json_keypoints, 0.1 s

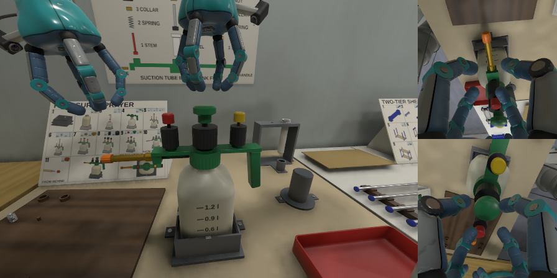R 352 -212 320, 0 0 -100, -46 89 0, 48, tips 0 -34 122, 27 0 122, 0 27 122, -27 0 122. L 439 -62 292, -13 -20 -97, 99 7 -15, 41, tips 0 30 122, 24 0 122, 0 -24 122, -24 0 122. Base. Head -38 20. Camera 151 -57 315, 75 -58 -33, -61 -79 0
{"right": {"points": [352.2, -212.3, 440.4, 367.6, -242.1, 320.3, 336.3, -182.1, 320.5], "thumb": [0.0, -34.0, 122.3], "index": [27.1, 0.0, 121.7], "middle": [0.0, 27.1, 121.7], "ring": [-27.1, 0.0, 121.7]}, "left": {"points": [455.2, -38.3, 408.5, 469.5, -60.0, 287.4, 409.5, -64.0, 296.4], "thumb": [0.0, 30.4, 122.5], "index": [23.8, 0.0, 122.0], "middle": [0.0, -23.8, 122.0], "ring": [-23.8, 0.0, 122.0]}, "base": [0.0, 0.0, 0.000], "head": [-0.658, 0.341]}

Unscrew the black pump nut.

{"right": {"points": [349.9, -208.9, 438.5, 366.2, -239.8, 318.3, 332.6, -176.5, 318.8], "thumb": [0.0, -33.1, 123.0], "index": [32.7, 0.0, 123.1], "middle": [0.0, 32.7, 123.1], "ring": [-32.7, 0.0, 123.1]}, "left": {"points": [452.6, -42.1, 388.4, 459.3, -63.3, 268.1, 413.4, -72.6, 276.6], "thumb": [0.0, 20.7, 119.7], "index": [15.2, 0.0, 118.0], "middle": [0.0, -15.2, 118.1], "ring": [-15.2, 0.0, 118.1]}, "base": [-0.3, 0.0, 0.000]}
